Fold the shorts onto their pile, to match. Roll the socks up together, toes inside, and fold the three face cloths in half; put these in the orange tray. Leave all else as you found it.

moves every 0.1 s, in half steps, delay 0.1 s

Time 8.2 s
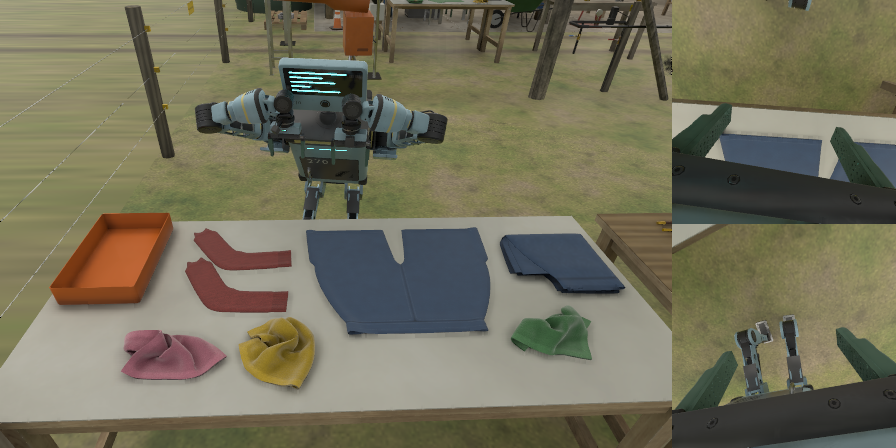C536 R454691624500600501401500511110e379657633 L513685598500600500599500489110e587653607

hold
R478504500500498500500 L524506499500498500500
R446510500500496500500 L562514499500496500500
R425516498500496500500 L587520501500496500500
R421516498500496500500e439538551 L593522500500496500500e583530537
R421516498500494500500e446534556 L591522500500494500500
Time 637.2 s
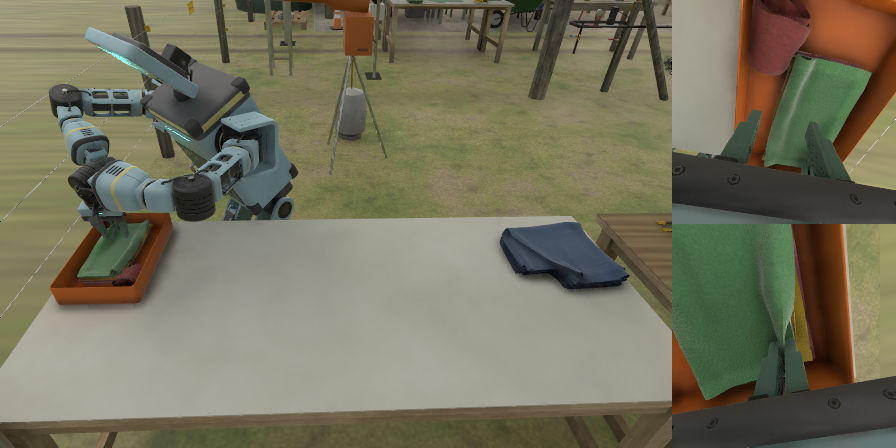C536 R309721546492599491401491495004e269631604 L336696502499599517400500495050e412643472

hold
hold
hold
R507494499
R511488497
R514486497e507486493
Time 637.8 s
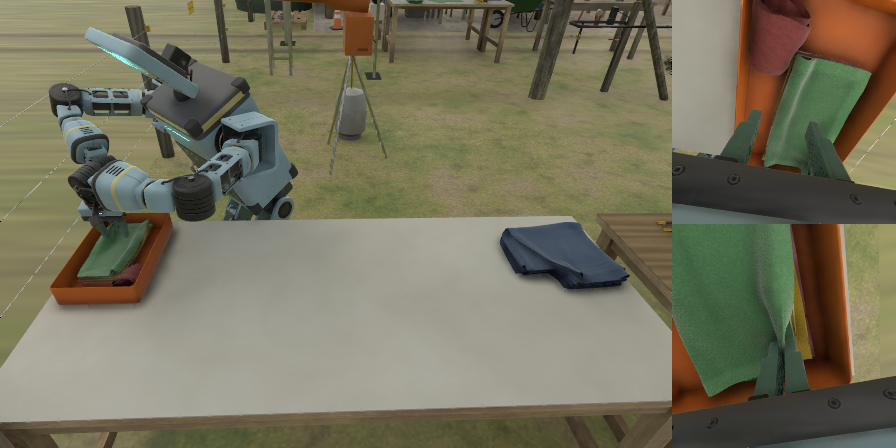C536 R310721546492599491401491495004e269631604 L336696502499599517400500495050e412643472

R516486499e507486493
R516488499e506492492
R514488497e506494494
R514486497e507492493
R517488497e506488494
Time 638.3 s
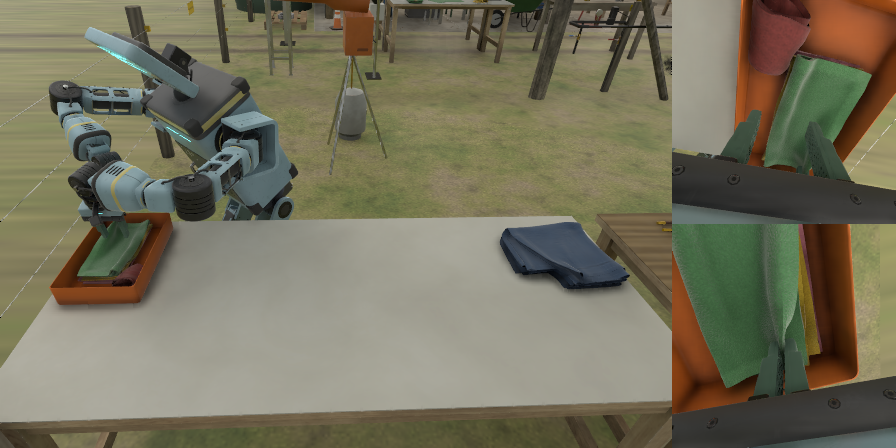C536 R314717545492599491401491495004e271628602 L336696502499599517400500495050e412643472

R518488496
R518488496
R517488497
R517488497
R518490496
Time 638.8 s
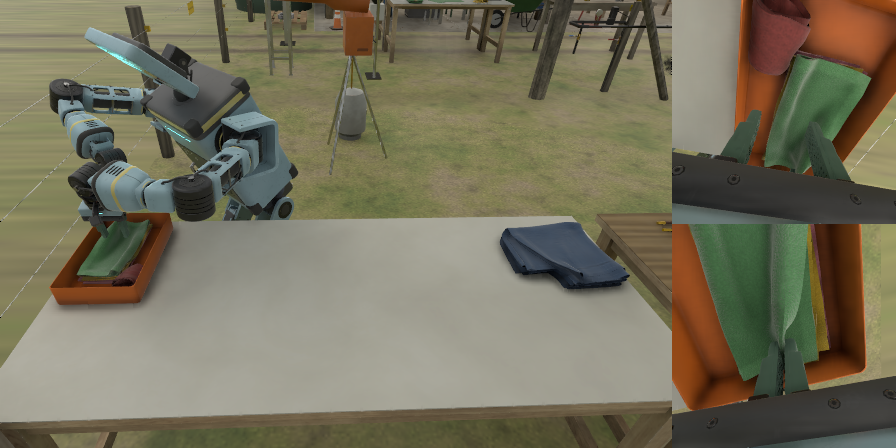C536 R319713545492599491401491495004e274625599 L336696502499599517400500495050e412643472

R520492494
R520494494
R520494494
R518494496
R516494496
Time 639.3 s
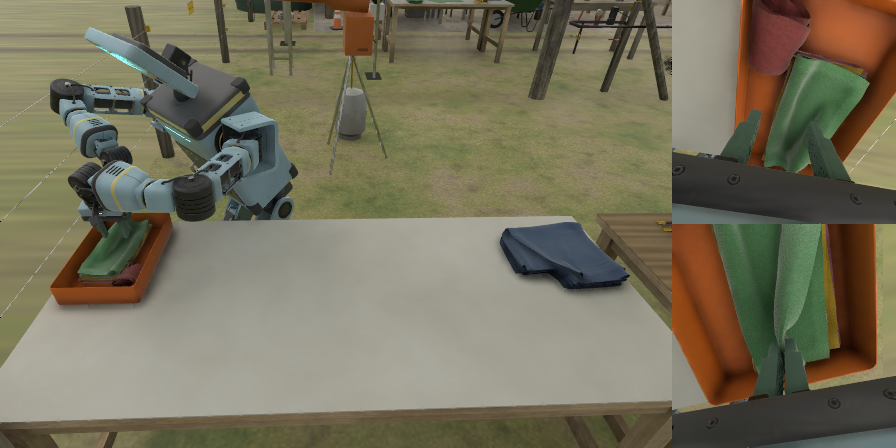C536 R324711543492599491401491495004e276625596 L336696502499599517400500495050e412643472

R511496497
hold
hold
hold
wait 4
R494502500500500494500 L504500504500488503500
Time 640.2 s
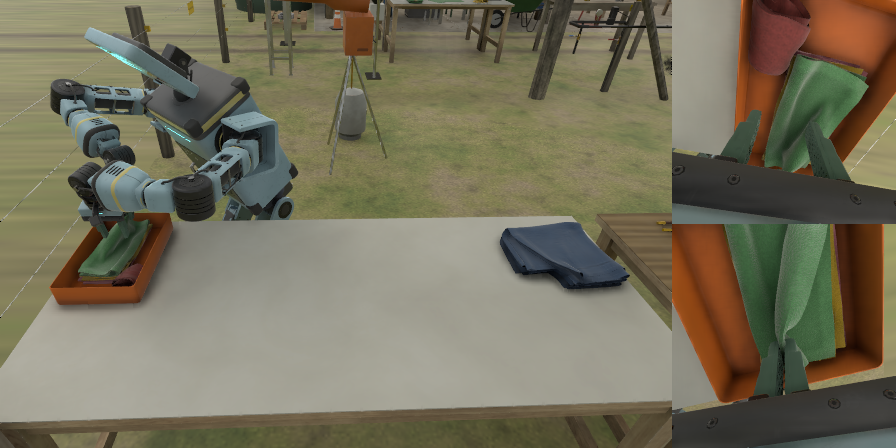C536 R326710543492599491401491495004e277624594 L336696502499599517400500495050e412643472

R489506503499500490500 L511500508500476503500
R486506503499500487500 L514500511500472503500
R487506504501500487500 L514500511500474506500
R487506504501500487500 L513500510500474506500e527496496
R487506504500500489500 L514500508500472506500e525492497
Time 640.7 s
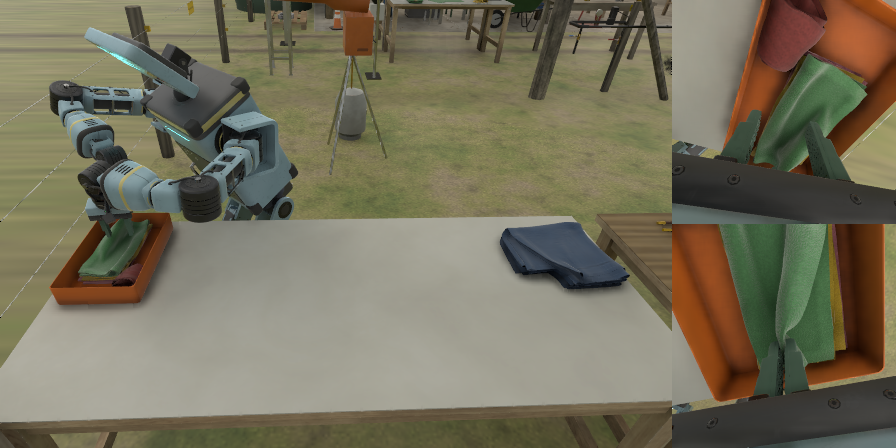C536 R323712543500600491400499495004e273627599 L339696504493598516403497477050e417644471

R486506503500500489500 L513500510500472506500
R487506501501500487500 L513500510499474504500
R489506503501500487500 L513502510500474503500
R487504504500500486500 L513500510501474504500
R490506504500500489500 L510504518503474506500
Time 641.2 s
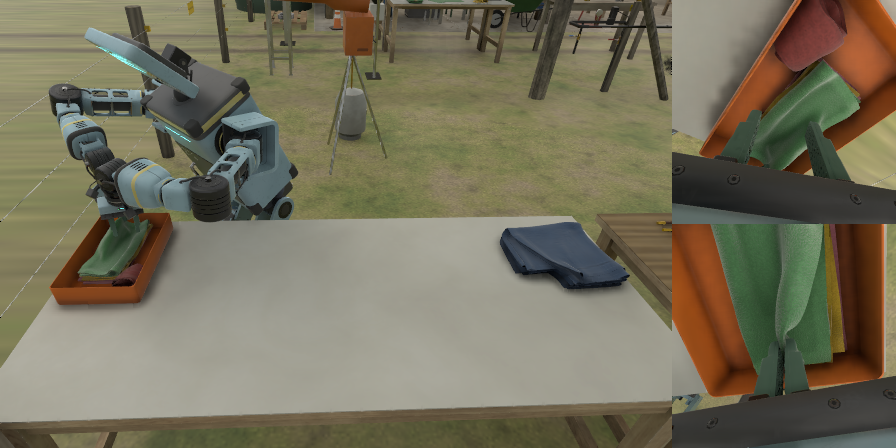C536 R320713544511599492401510495004e268632605 L342696506484598512413492452050e423643471

R493506501501500490500 L504508524503474508500
R493506501501500490500 L503510528506474508500
R493504501499500490500 L501510527507474510500
R494504503499500490500 L501508527504474510500
R494506503501500490500 L504508527506474508500e504502501
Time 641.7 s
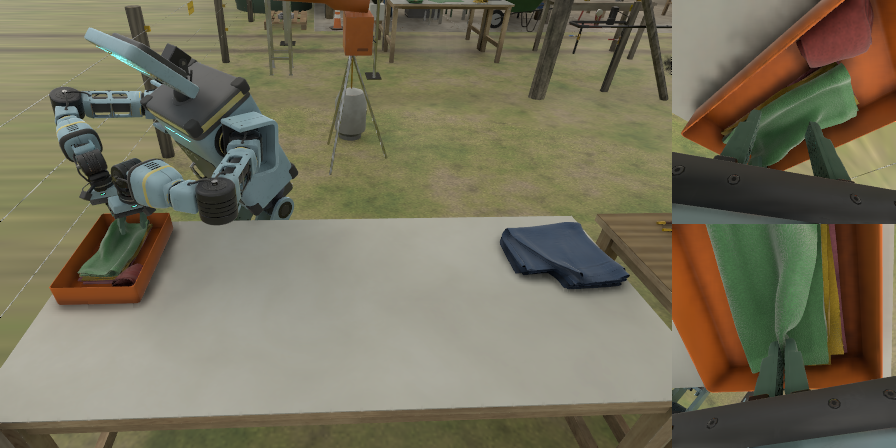C536 R318715545520598492402520495004e265636610 L344698513474596511428488431050e427645470

R493506501501500490500 L503510528506474508500
R493506501501500490500 L503510525506474508500
R494506503501500490500 L501510527506474508500
R493504501499500490500 L503508525504474510500
R493504501499500490500 L503510525504476510500
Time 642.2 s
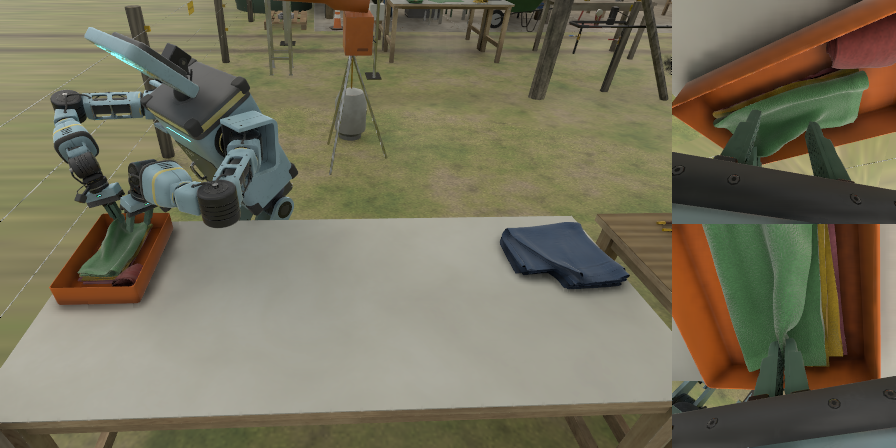C536 R316716545530595493405529495004e263641614 L345701521463593506451486414050e427647470

R494504503500500492500 L501510527506474508500
R497504500 L496518533507474507500
R499502499500500497500 L490526538508474508500
R500500500 L487530541511474508500e459532507
Re500492500 L486528542511474508500
